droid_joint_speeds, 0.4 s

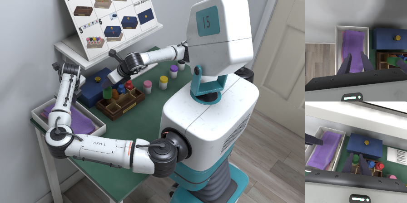R joints 78 20 -76 102 -134 92 -108, 566 -36 160, 58 3 -81, 5 -100 0, 24. L joints 87 34 -83 85 78 -79 -122, 602 150 141, 30 -12 -95, 10 -98 15, 37. Torso joints 328. Base. Camera -263 754 1194, 41 -58 -70, -76 -64 8

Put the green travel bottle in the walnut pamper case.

[-0.08, 0.00, -0.07, -0.05, -0.08, -0.12, 0.01, 0.86, 0.00, 0.00, 0.00, 0.00, 0.00, 0.00, 0.00, 0.71, 0.000, 0.000, 0.000, 0.000]
